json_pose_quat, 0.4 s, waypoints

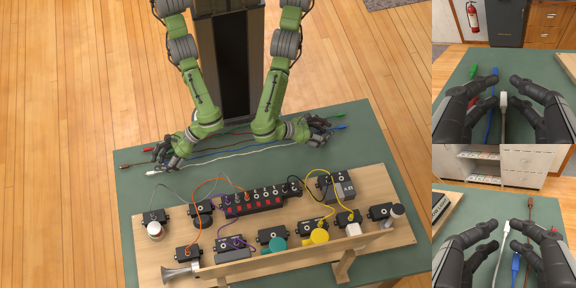R 431 -355 58, 17 -79 -59, -98 -22 1, 15, tips 18 -15 147, 18 16 147, -18 16 146, -18 -16 146. L 427 240 35, -1 90 -43, 100 1 0, 14, tips 18 15 147, 18 -15 147, -18 -16 147, -18 16 147. Base. Camera 1218 -197 1496, -49 3 -87, 19 98 -8
{"right": {"position": [0.431, -0.355, 0.058], "rotation": [0.285, 0.697, -0.557, 0.349], "gripper": 0.015, "thumb": [0.018, -0.015, 0.147], "index": [0.018, 0.016, 0.147], "middle": [-0.018, 0.016, 0.146], "ring": [-0.018, -0.016, 0.146]}, "left": {"position": [0.427, 0.240, 0.035], "rotation": [0.379, -0.596, -0.600, -0.376], "gripper": 0.014, "thumb": [0.018, 0.015, 0.147], "index": [0.018, -0.015, 0.147], "middle": [-0.018, -0.016, 0.147], "ring": [-0.018, 0.016, 0.147]}, "base": [0.000, 0.000, 0.000]}

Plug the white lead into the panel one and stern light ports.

{"right": {"position": [0.433, -0.379, 0.034], "rotation": [0.358, 0.628, -0.563, 0.401], "index": [0.018, 0.015, 0.147]}, "left": {"position": [0.432, 0.231, 0.030], "rotation": [0.388, -0.588, -0.598, -0.383], "gripper": 0.015}}
